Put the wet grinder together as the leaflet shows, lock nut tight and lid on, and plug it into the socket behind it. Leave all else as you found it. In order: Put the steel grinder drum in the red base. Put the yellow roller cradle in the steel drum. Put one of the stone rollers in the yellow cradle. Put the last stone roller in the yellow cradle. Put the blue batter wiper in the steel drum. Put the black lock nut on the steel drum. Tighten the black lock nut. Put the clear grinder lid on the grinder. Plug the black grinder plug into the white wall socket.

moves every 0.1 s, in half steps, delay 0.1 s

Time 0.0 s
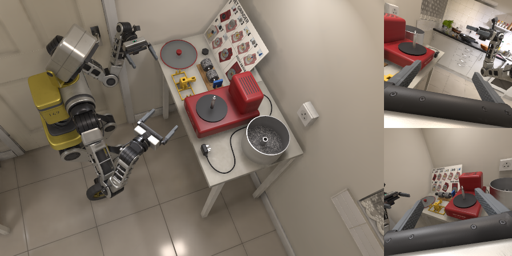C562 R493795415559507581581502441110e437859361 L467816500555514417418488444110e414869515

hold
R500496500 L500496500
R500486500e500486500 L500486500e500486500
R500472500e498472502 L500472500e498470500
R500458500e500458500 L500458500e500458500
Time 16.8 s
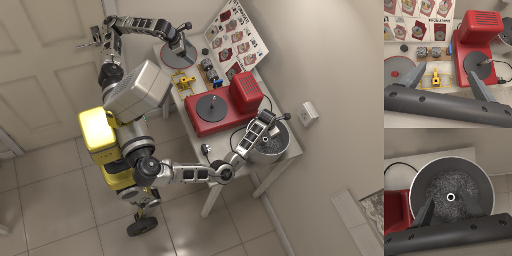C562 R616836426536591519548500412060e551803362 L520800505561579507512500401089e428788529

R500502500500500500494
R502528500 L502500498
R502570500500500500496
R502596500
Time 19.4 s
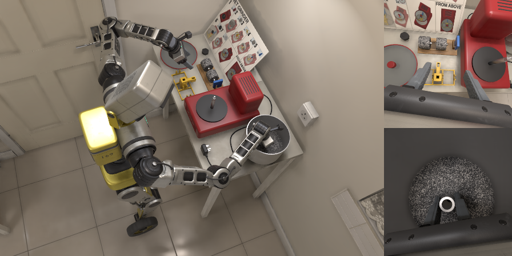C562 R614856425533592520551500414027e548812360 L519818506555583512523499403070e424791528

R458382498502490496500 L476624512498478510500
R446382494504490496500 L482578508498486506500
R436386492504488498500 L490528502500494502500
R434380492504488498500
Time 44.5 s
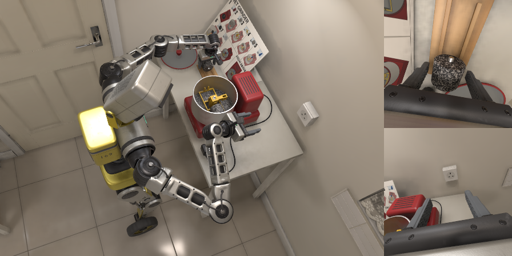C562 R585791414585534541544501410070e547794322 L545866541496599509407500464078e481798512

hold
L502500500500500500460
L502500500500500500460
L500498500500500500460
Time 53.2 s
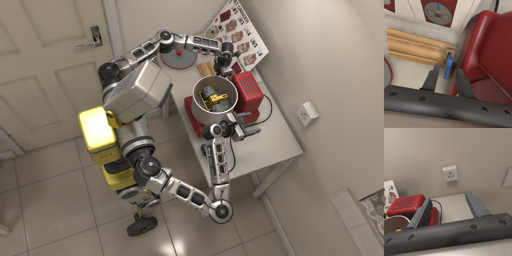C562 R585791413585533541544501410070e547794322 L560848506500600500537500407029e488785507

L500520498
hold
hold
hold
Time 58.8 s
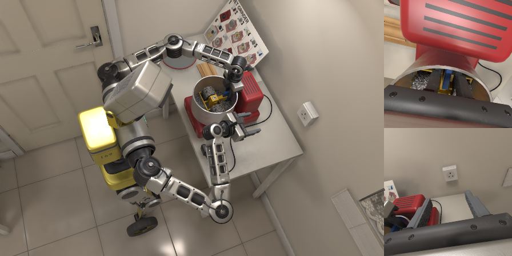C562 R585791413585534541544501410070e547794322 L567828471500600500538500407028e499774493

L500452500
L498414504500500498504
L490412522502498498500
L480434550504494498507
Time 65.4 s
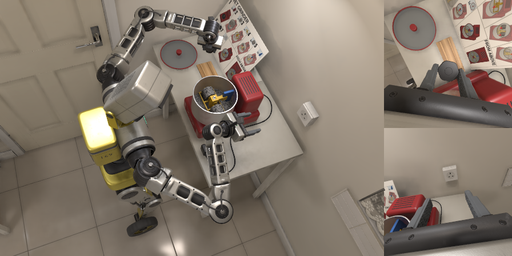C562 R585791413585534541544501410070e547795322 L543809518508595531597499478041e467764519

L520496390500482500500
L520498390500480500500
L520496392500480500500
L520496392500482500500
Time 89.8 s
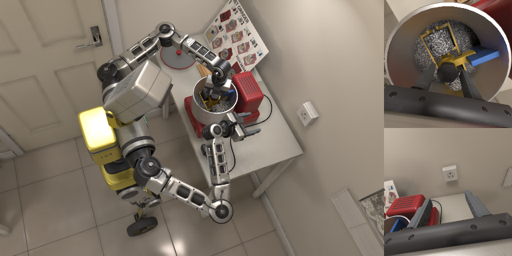C562 R585791413585534541544501410070e547795322 L549825463500600500599500487052e490769504

L500500500500386500500
L500500500500394500500
L500500500500432500500
L500500500500474500500
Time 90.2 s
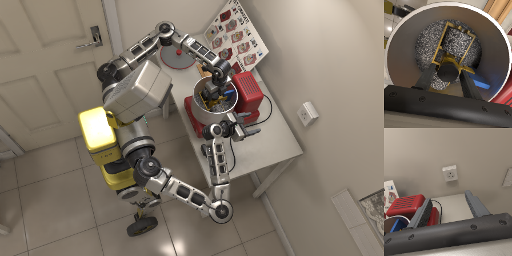C562 R585791413585534541544501410070e547794322 L549825463500600500580500560052e490768503

hold
L500500500500500500460
L500500500500500500460
L500500500500500500460
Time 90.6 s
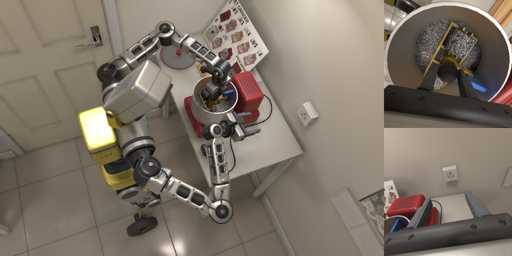C562 R585791413585534541544501410070e547794322 L549825463500600500576500565040e490767503

hold
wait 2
L500500500500546500500
L500500500500594500500
L500500500500614500500
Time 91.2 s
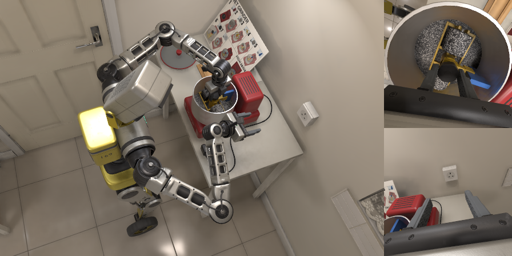C562 R585791413585534541544501410070e547794322 L549825463500600500589500546040e490768503

L500500500500614500500
L500500500500614500500
L500500500500614500500
L502500500500614500500
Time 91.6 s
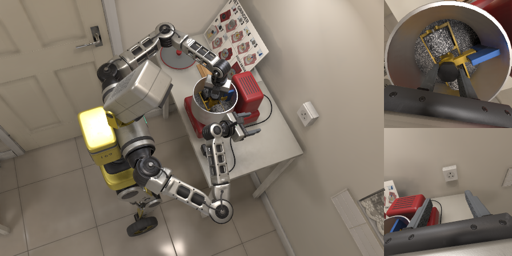C562 R585791413585534541544501410070e547794322 L549825463500600500594500465040e490770504

L502500500500614500500
L502500500500616500500
L502500500500616500500
L502500500500614500500
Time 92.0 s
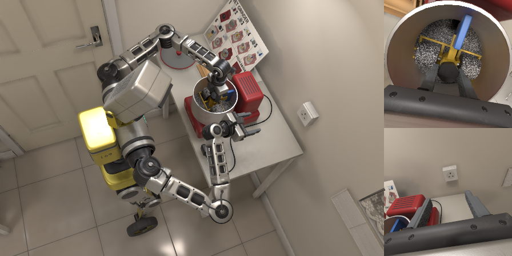C562 R585791413585533541544501410070e547794322 L549825463500600500537500407040e490772504

L504500500500614500500
L504500498500614500500e502500498
L504500498500614500500
L504500498500616500500
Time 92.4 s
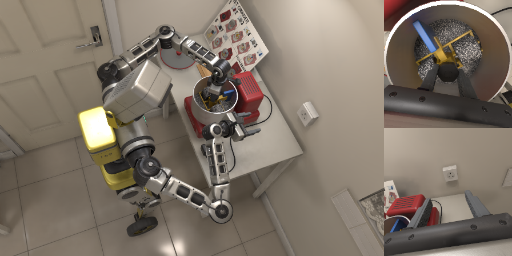C562 R585791414585533541544501410070e547794322 L549825463500600500456500410040e490773504

L502500498500616500500
L502500496500614500500
L502500496500614500500
L502500496500616500500
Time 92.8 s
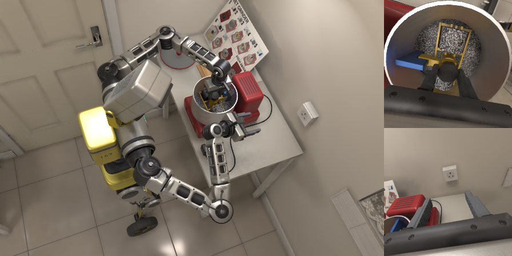C562 R585791414585534541544501410070e547794322 L549825464500600500404500473040e490775505

L502500496500616500500
L500500496500614500500
L500500496500614500500
L500500496498616500500
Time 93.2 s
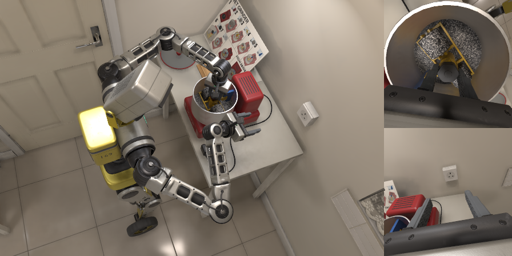C562 R585791413585534541544501410070e547794322 L549825463500600500415500553040e490776504

L500500496498616500500
L500500496498616500500
L498500498498614500500
L498500498498614500500
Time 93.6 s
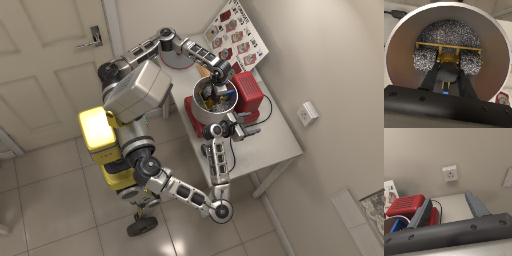C562 R585791413585534541544501410070e547794322 L549825463500600500483500599040e491777504

L498500498498608500512e500496500
L498500498498568500500
L500500500500526500500
hold
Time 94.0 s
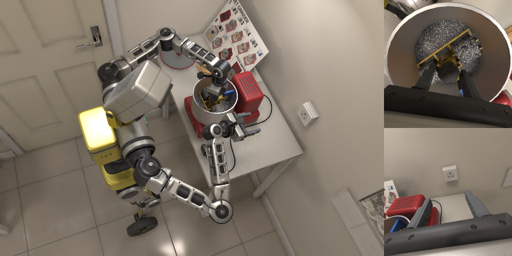C562 R585791413585534541544501410070e547794322 L549825463500600500542500591052e490777504

L500500500500492500500
L500500500500452500500
L500500500500410500500
L500500500500390500500
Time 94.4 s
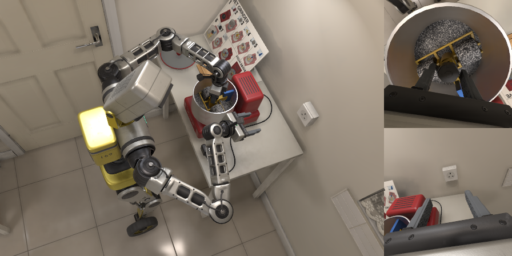C562 R585791413585533541544501410070e547794322 L549825463500600500522500598052e491777504

L500500500500386500500
L500500500500386500500
L500500500500386500500
L500500500500386500500
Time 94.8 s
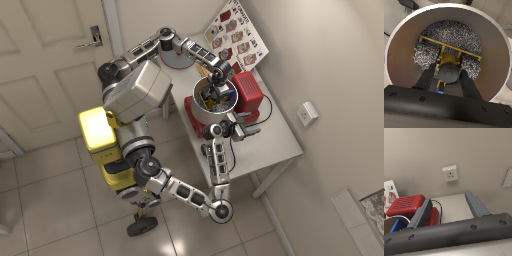C562 R585791413585534541544501410070e547794322 L549825463500600500443500582052e491776504

L500500500500386500500
L500500500500386500500
L500500500500386500500
L500500500500386500500e496490502
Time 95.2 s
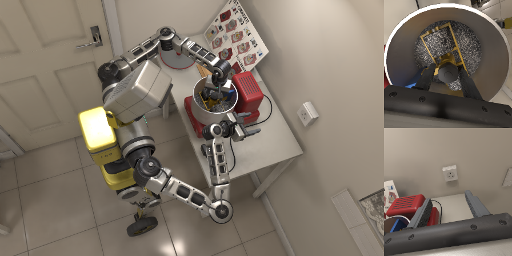C562 R585791413585534541544501410070e547794322 L549825463500600500403500523052e491776504

L500500500500386500500
L500500500500386500500
L500500500500386500500
L500500500500386500500
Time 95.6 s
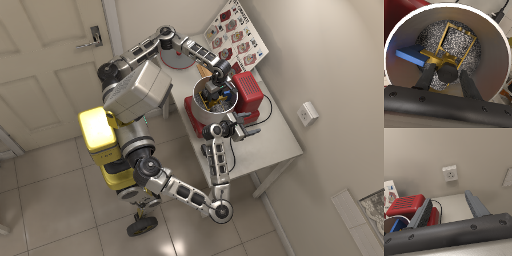C562 R585791413585534541544501410070e547795322 L549825463500600500424500435052e490774504

L500500500500384500500
L500500500500384500500
L500500500500386500500
L500500500500386500500
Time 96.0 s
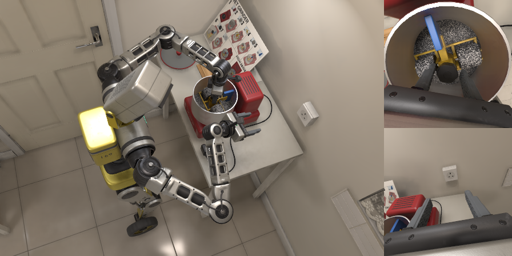C562 R585791413585534541544501410070e547794322 L549825463500600500498500400052e490773504

L500500500500386502500e500488498
L500500500500386502500
L500498500502386500500
L500500500502386500500
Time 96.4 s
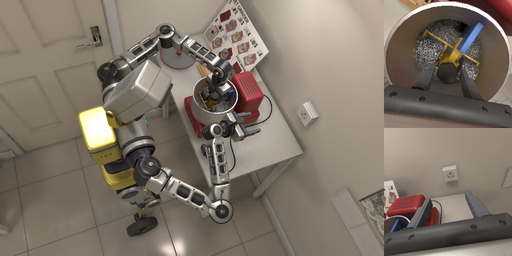C562 R585791413585534541544501410070e547794322 L549825463500600500565500424052e490771504

L500500500500386500500
L500500500500386500500
L500500500500386500500
L500500500500386500500
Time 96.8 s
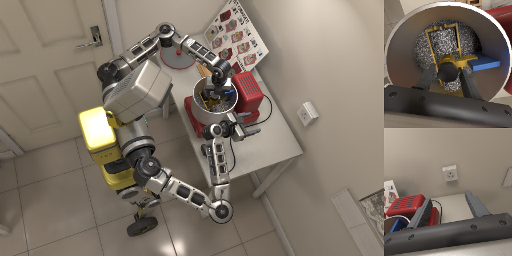C562 R585791413585534541544501410070e547794322 L549825463500600500600500508052e490770504

L500500500500394500500e498486498
L500500500500432500500
L500500500500474500500
L500500500
